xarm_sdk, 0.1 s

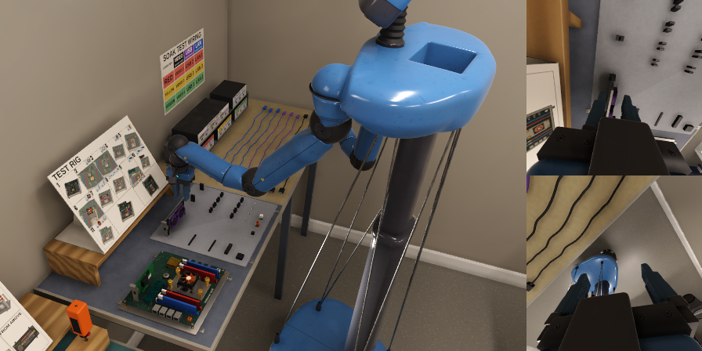R 360 -411 96, 0 0 -100, -29 -96 0, 94. L 619 247 105, 0 0 -100, -97 -25 0, 30. Base. Camera -344 1247 1178, 42 -70 -58, -83 -55 5
right.set_servo_cartesian([359.8, -410.8, 95.5, -179.8, -0.1, -17.0])
right.set_gripper_position(850)
left.set_servo_cartesian([619.0, 247.2, 105.0, -179.9, -0.3, -75.7])
left.set_gripper_position(275)
base.move(0.0, 0.0, 0.0)

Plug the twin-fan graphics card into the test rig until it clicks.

right.set_servo_cartesian([359.7, -411.2, 95.4, -179.8, -0.1, -17.0])
left.set_servo_cartesian([619.4, 246.2, 96.6, -179.9, -0.3, -75.8])
base.move(0.0, -0.1, 0.0)
